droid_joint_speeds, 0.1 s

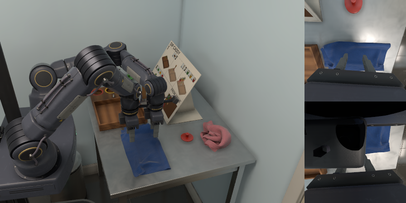R joints -18 47 14 105 -39 47 54, 410 -8 92, 0 0 -100, 11 -99 0, 46. L joints 12 77 66 81 -81 87 -112, 515 6 92, 0 0 -100, 4 -100 0, 46. Torso joints 574. Base. Camera 323 -946 900, 15 81 -56, 98 -17 2

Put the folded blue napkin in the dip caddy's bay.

[0.00, 0.27, -0.10, -0.12, -0.11, -0.15, 0.03, 0.58, 0.09, 0.25, 0.07, -0.08, -0.33, -0.01, 0.01, 0.58, 0.006, 0.000, 0.000, 0.00]
